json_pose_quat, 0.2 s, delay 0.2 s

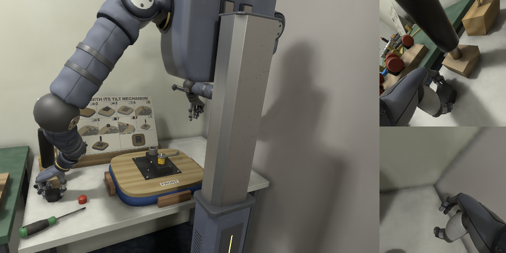R 531 -244 221, 0 0 -100, 57 -82 0, 41, tips 15 19 124, 24 75 125, 6 75 125, -10 40 66, -22 39 59. L 323 465 27, 0 0 -100, -48 -88 0, 46, tips 15 -14 124, 23 -75 125, 6 -76 125, -10 -40 60, -21 -39 54. Base. Camera -580 408 589, 82 -47 -31, -47 -88 8
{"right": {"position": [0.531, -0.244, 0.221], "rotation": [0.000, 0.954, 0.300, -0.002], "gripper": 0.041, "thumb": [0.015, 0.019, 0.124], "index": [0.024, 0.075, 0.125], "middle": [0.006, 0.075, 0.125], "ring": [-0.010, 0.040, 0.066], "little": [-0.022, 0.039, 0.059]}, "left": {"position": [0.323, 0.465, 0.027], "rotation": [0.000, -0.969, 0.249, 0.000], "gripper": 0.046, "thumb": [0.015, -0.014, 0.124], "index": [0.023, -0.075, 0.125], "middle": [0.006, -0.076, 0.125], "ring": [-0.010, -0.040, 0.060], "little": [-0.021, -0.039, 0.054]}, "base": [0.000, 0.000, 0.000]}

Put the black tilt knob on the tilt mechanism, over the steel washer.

{"right": {"gripper": 0.040, "thumb": [0.015, 0.020, 0.124], "ring": [-0.010, 0.041, 0.065]}, "left": {"position": [0.323, 0.464, 0.040], "gripper": 0.031, "thumb": [0.017, -0.042, 0.118], "index": [0.022, -0.061, 0.123], "middle": [0.005, -0.062, 0.121], "ring": [-0.010, -0.041, 0.057], "little": [-0.021, -0.040, 0.052]}}
